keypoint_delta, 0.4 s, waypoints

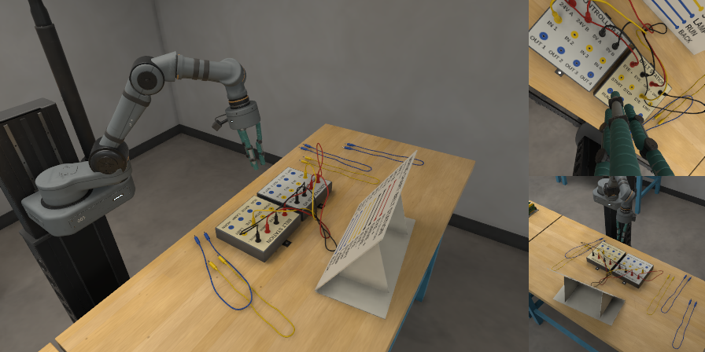R -59 629 1008, 19 97 -14, 74 -24 -63, 24. Base. Camera 832, -3 56 83, 100 5 0

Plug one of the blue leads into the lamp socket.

R433495367458497540450518529 B500500500
